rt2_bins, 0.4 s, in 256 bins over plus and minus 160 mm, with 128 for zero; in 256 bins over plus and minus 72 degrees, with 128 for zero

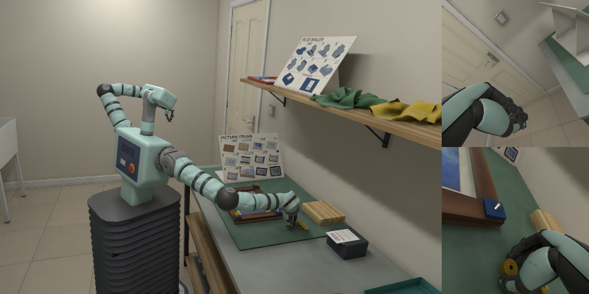R 453 -614 852, 0 0 -100, 98 22 0, 25, tips 13 20 105, 20 57 106, 6 59 105. L 411 361 1155, 1 0 -100, -100 3 -1, 0, tips 12 -36 104, 20 -41 105, 6 -43 105. Base. Camera -618 -1248 1635, 65 69 -33, 74 -67 5

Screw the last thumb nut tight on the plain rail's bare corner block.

0 128 128 128 128 128 128 239 129 135 127 127 124 127 128 126 127 128 128 128 128 128 128 255 128 128 128 128 128 128 128 128 128 128 128 128
